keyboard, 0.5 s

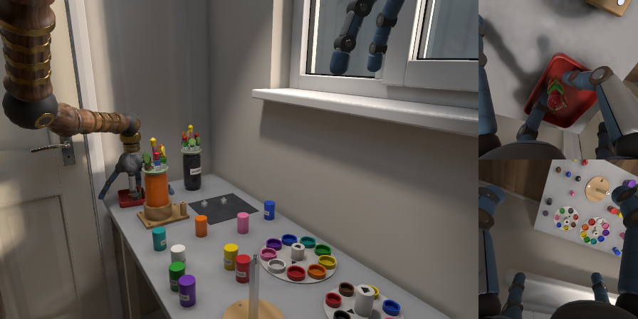R 232 1 425, 0 100 0, -14 0 99, 195, tips 0 -110 179, 109 0 179, 0 109 179, -109 0 179. L -391 504 1139, 2 100 0, 14 0 -99, 25, tips 0 23 179, 131 0 169, 0 -22 179, -131 0 169. Base. Camera 528, 0 30 95, 100 -1 0

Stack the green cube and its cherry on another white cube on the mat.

L> d4 r15 e1 j1 index 10 0 -8 ring -7 0 -5
